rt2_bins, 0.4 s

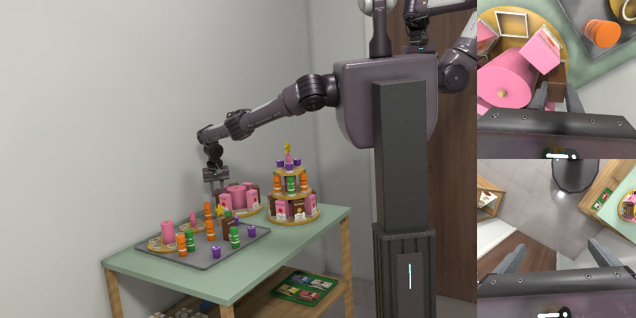R 375 -237 522, 0 0 -100, 0 100 0, 110. L 523 597 90, 21 3 -98, -12 99 0, 29. Base. Camera -1534 467 730, 97 1 -23, -1 -99 -10

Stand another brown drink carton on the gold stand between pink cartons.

0 128 128 128 128 128 128 0 128 128 128 128 128 128 158 128 128 128
